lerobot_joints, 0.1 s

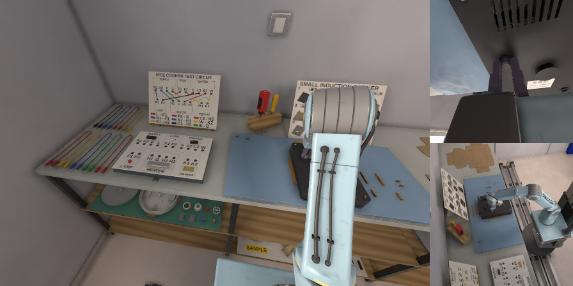R joints -9 35 -30 96 3 64 -46, 576 -107 83, 0 0 -100, 0 -100 0, 14. Torso joints 404. Base. Camera 22 198 598, 74 12 -67, 16 -99 0
{"j1.pos": -8.5, "j2.pos": 34.6, "j3.pos": -29.9, "j4.pos": 95.6, "j5.pos": 2.8, "j6.pos": 64.5, "j7.pos": -46.4, "grip.pos": 20, "t1.pos": 403.5, "forward.pos": 0.0, "left.pos": 0.0, "turn_left.pos": 0.0}

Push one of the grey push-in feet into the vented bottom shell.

{"j1.pos": -8.8, "j2.pos": 35.1, "j3.pos": -30.4, "j4.pos": 95.8, "j5.pos": 3.5, "j6.pos": 64.2, "j7.pos": -46.8, "grip.pos": 0, "t1.pos": 403.4, "forward.pos": 0.0, "left.pos": -0.2, "turn_left.pos": 0.0}
